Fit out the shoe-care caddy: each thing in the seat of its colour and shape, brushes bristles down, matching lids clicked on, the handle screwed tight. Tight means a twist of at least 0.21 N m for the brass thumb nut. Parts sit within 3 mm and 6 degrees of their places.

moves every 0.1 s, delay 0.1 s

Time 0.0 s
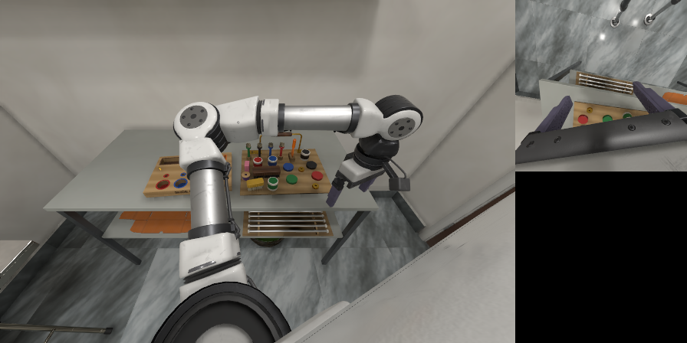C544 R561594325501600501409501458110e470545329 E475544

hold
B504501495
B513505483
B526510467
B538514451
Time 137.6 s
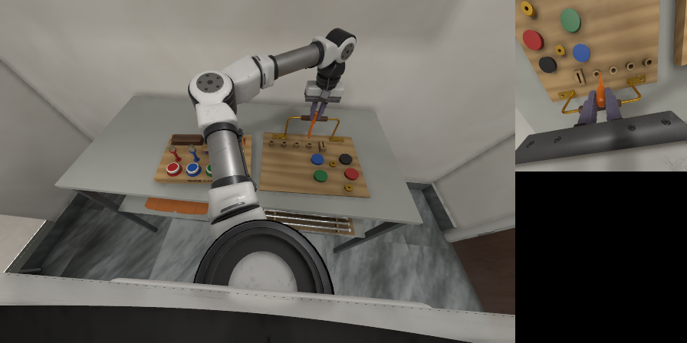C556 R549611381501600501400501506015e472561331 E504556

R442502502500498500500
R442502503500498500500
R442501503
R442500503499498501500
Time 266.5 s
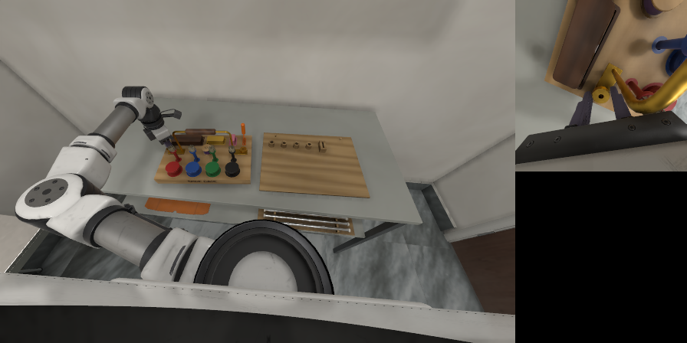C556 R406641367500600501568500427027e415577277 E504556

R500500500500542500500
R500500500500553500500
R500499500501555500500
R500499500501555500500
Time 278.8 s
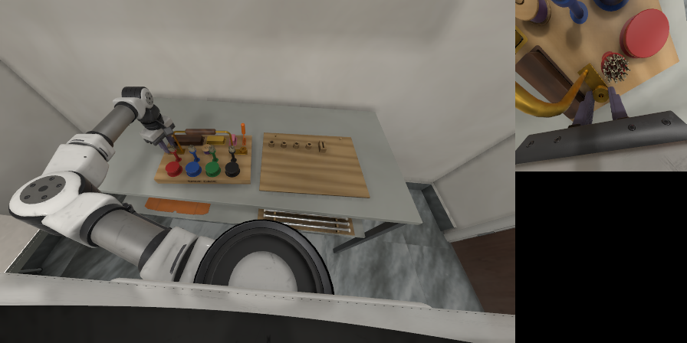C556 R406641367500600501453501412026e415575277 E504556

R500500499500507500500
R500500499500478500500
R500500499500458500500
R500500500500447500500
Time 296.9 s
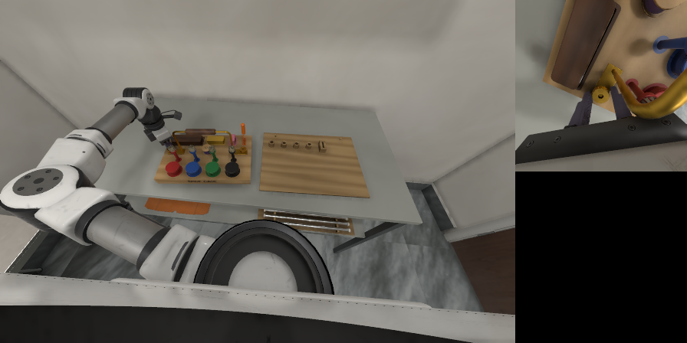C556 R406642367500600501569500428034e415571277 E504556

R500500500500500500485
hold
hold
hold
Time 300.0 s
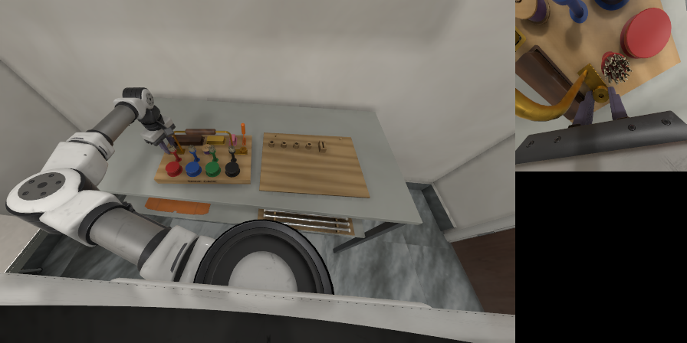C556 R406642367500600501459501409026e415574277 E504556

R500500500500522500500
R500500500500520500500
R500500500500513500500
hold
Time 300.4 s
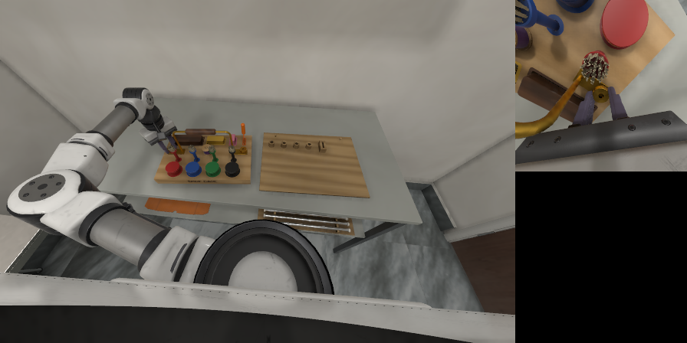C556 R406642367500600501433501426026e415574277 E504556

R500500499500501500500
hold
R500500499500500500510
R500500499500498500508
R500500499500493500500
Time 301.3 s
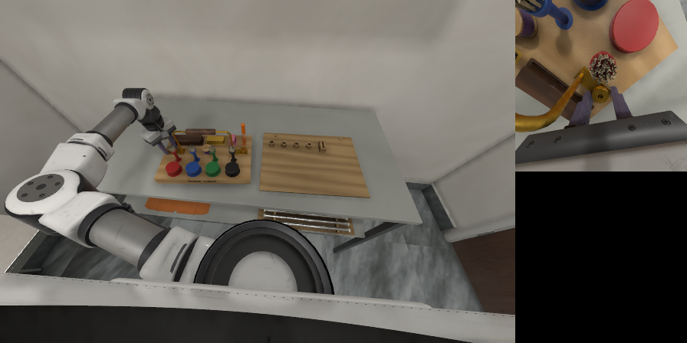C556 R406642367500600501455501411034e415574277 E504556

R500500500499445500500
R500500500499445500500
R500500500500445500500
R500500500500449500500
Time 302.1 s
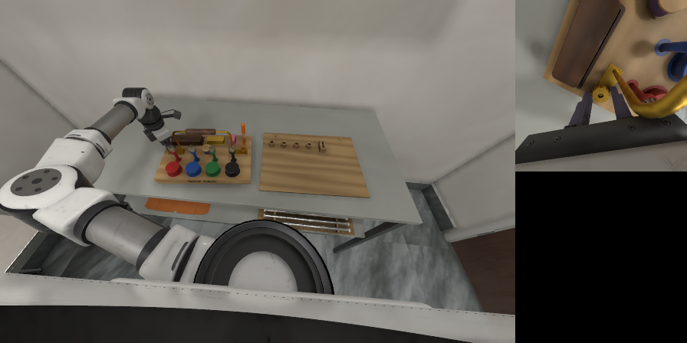C556 R406642367500600501571501429034e415571277 E504556

hold
hold
hold
hold
hold
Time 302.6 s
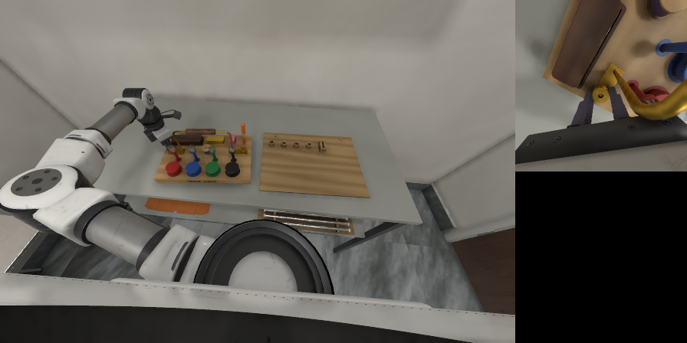C556 R406642367500600501571501429027e415571277 E504556

hold
hold
R500500500500509499504
R500500500500518500500
R500500500500522500500
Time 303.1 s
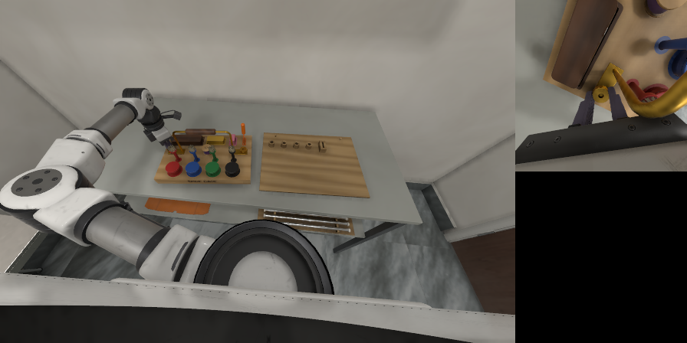C556 R406642367500600501565501424026e415571277 E504556

R501500500500522500500
R501500500500522500500
R501500500500522500500
R500499500500523500500
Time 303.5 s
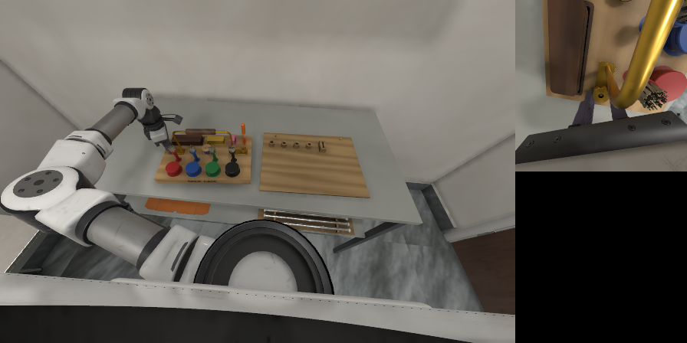C556 R406642367500600501539501408026e415572277 E504556

R500499500500523500500
R501499500500522500500
R501499500500522500500
R501499500500522500500
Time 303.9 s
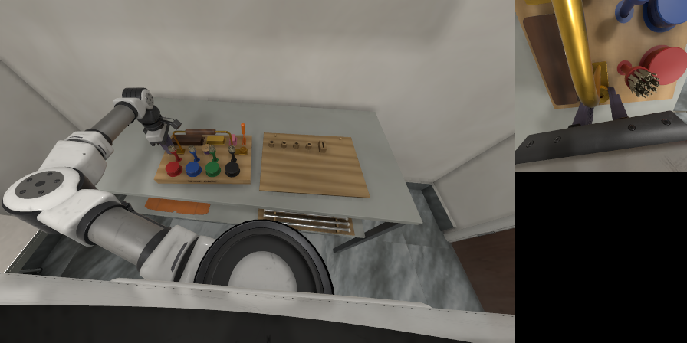C556 R406642367500600501508501400026e415573277 E504556

R501499500500523500500
R501499500501522500500
R501499500501522500500
R501499499501522500500
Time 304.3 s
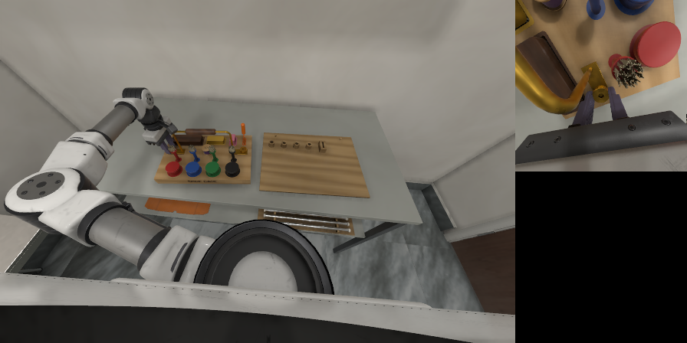C556 R406642367500600501477501403026e415573277 E504556

R501499499500523500500
R501499499500523500500
R501499499500522500500
R501499499500522500500
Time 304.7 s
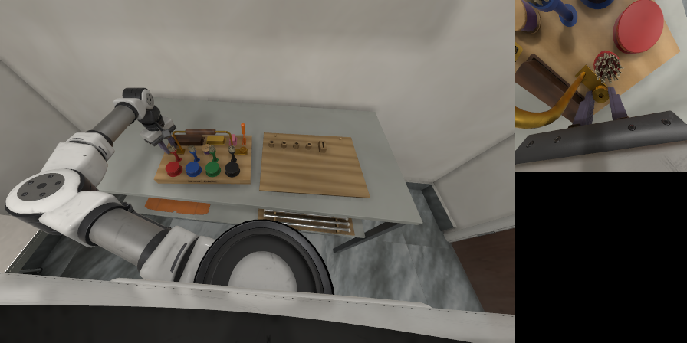C556 R406642367500600501448501415026e415574277 E504556

R501499499500521500500
R501499499500514500500
hold
hold
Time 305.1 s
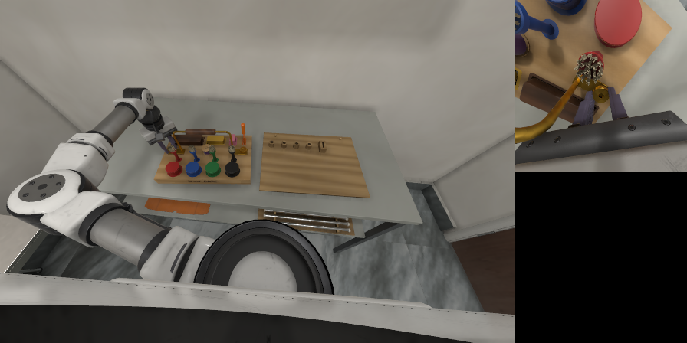C556 R406642367500600501429501430026e415574277 E504556

hold
R500500500500500500500
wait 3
R500499499500497500510
R500499499500492500508
R500499499500475500500
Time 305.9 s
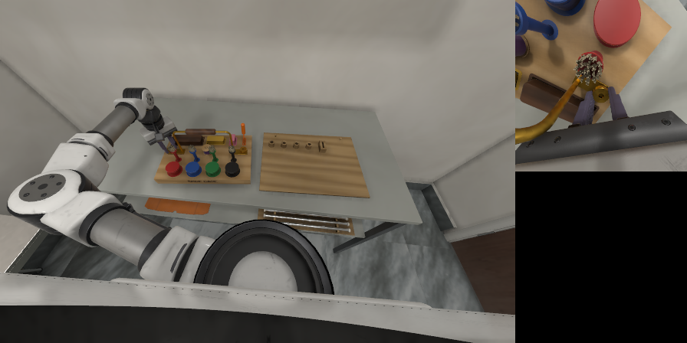C556 R406642367500600501430501429026e415574277 E504556

R500499499500458499500
R500500500500447499500
R500501500499445500500
R501500500499445500500
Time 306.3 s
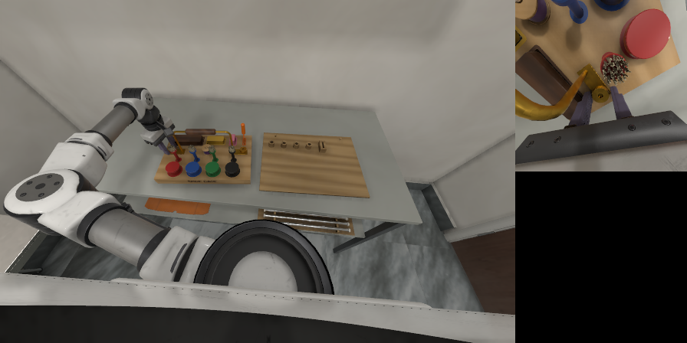C556 R406642367501600501472501404034e415573277 E504556

R500500500500445500500
R500500500500445500500
R500500500500449500500
R500499500500467500500
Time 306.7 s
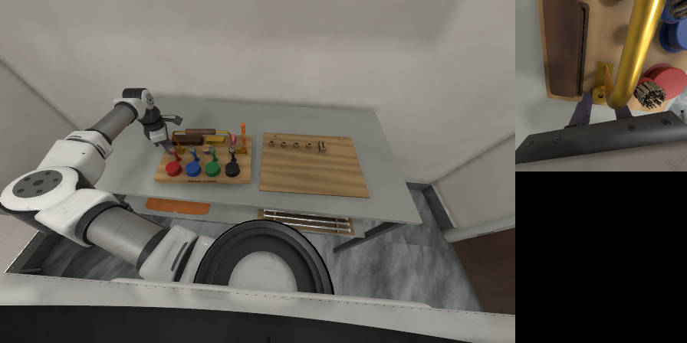C556 R406642367500600501547501412034e415572277 E504556

R500500500500486500500
hold
R500501500500500499485
hold
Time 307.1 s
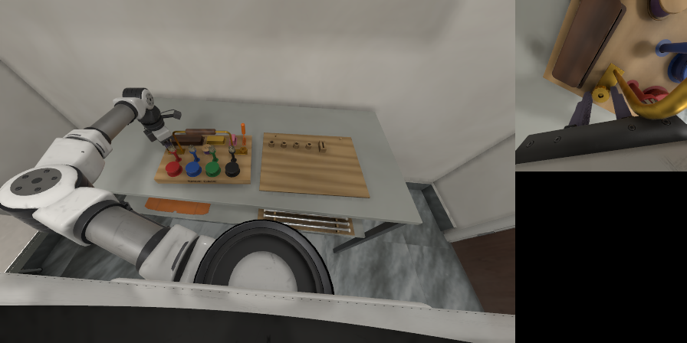C556 R406642367500600501571501430034e415571277 E504556

hold
hold
hold
hold
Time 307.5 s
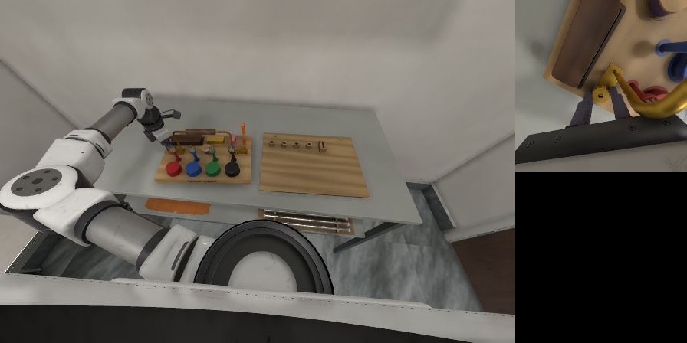C556 R406642367501600501571500429027e415571277 E504556

hold
hold
R500500500500509500504
R500500500500517500500
R500500500500522501500
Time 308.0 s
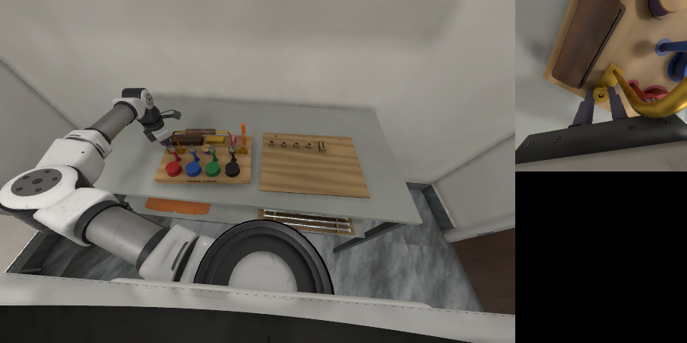C556 R406642367501600501568500427026e415571277 E504556

R500500500500523501500
R500499500500523500500
R500499500500522500500
R501499500500522500500
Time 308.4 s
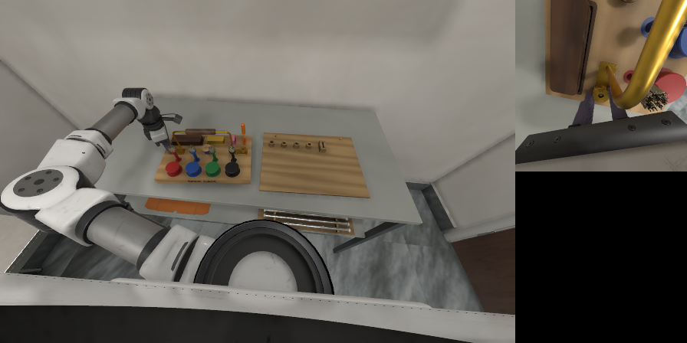C556 R406642367500600501542500409026e415572277 E504556

R501499500500522500500
R501499500501522500500
R500499500501522500500
R500500500500496500500
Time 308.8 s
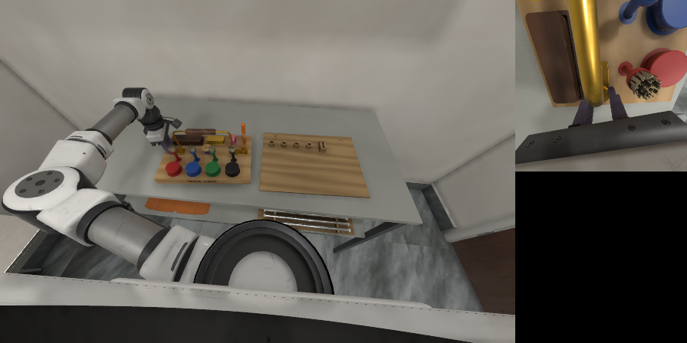C556 R406642367500600501513501401026e415573277 E504556

hold
hold
hold
hold
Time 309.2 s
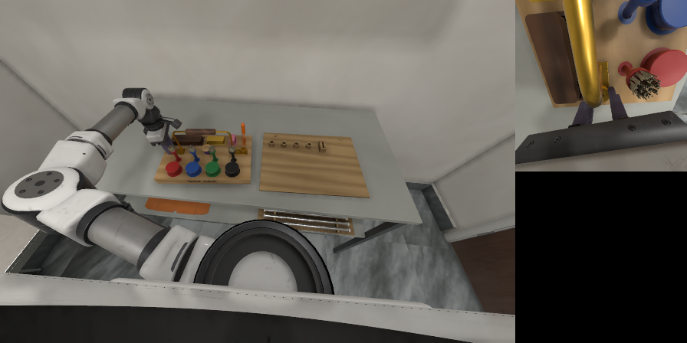C556 R406642367500600501516501401026e415573277 E504556

R500500500500502500500
R500500499500505500500
R500500499500505500500
hold
hold
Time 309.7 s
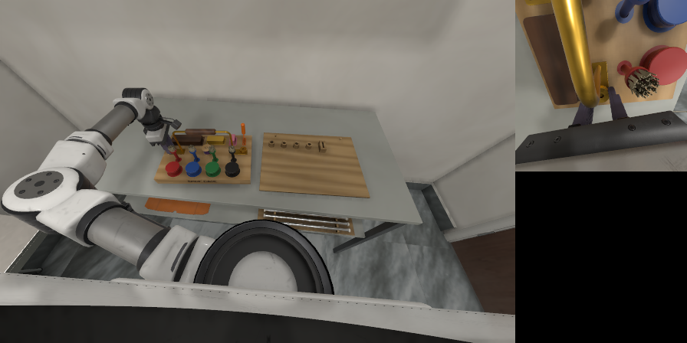C556 R406642367500600501512501401026e415573277 E504556

R500500499500505500500
R500500499500508500500
hold
hold
hold
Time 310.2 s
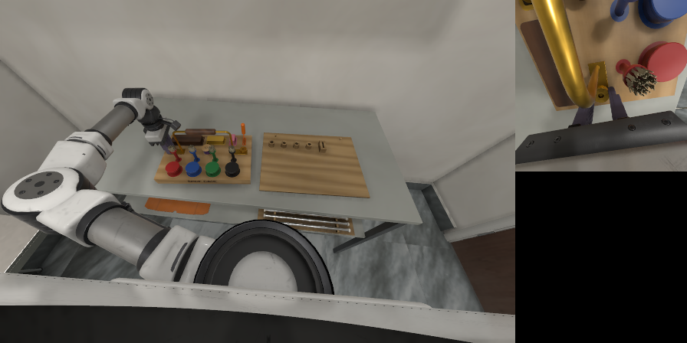C556 R406642367500600501506501400026e415573277 E504556

R500500499499502500510
R500500499499502500508
hold
R501500499500501500500
hold
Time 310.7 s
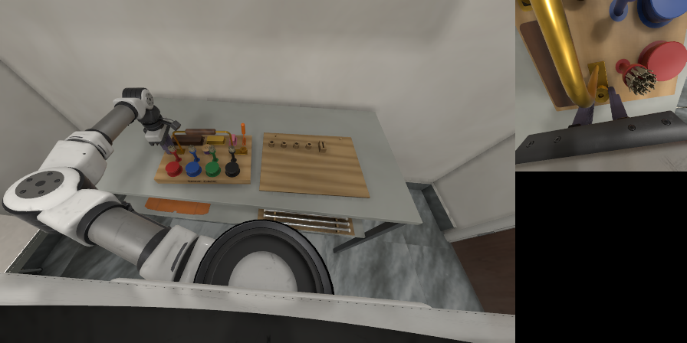C556 R406642367500600501505501400029e415573277 E504556

R500500500
hold
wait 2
R500490500
R500477500
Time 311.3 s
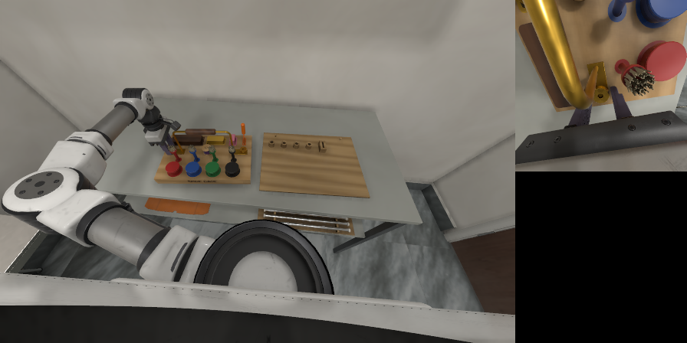C556 R406642367500600501505501400034e415573277 E504556

R499461500
R499451500
R499443500
R500441500500500500540
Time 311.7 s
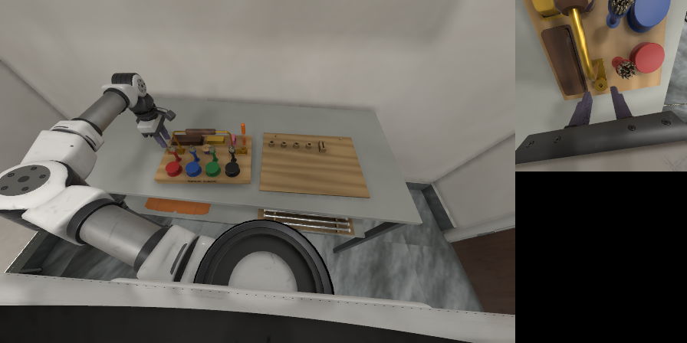C556 R406628367500600501505501400034e416566276 E504556

R500441500499500500540
R500442500499500500540
R500445500499500500540
R499451500499500500540
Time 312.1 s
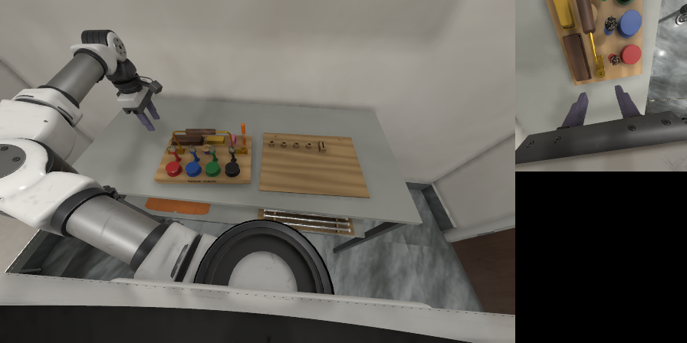C556 R406604367500600500505500400057e419555277 E504556

R500462501500500500539
R500475501500500501500
R500488500
hold
